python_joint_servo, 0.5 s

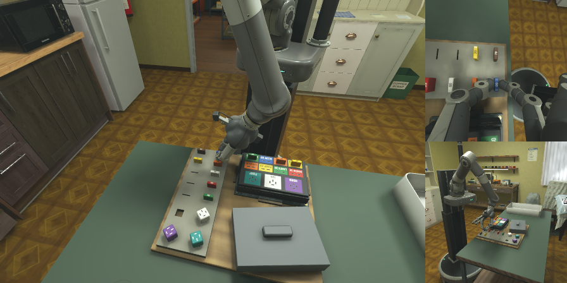R joints 13 49 38 128 -98 68 -128, 447 22 56, 6 -48 -88, -95 -30 9, 7, tips 0 -15 176, 30 125 157, 0 15 178, -30 121 160. Torso joints 837. Base. Camera 898 282 580, -61 -41 -68, -54 84 -1
arm.servo_j([0.223, 0.849, 0.669, 2.232, -1.704, 1.182, -2.234])
arm.gripper.move(0.007)
arm.move_thumb(0.000, -0.015, 0.176)
arm.move_index(0.030, 0.125, 0.157)
arm.move_middle(0.000, 0.015, 0.178)
arm.move_ring(-0.030, 0.121, 0.160)
torso.move(0.837)
base.move(0.000, 0.000, 0.000)

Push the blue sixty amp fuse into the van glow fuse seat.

arm.servo_j([0.263, 0.726, 0.769, 2.254, -1.580, 1.233, -2.345])
arm.gripper.move(0.000)
arm.move_thumb(0.000, 0.006, 0.164)
arm.move_index(0.030, 0.113, 0.166)
arm.move_middle(0.000, -0.018, 0.159)
arm.move_ring(-0.030, 0.112, 0.168)
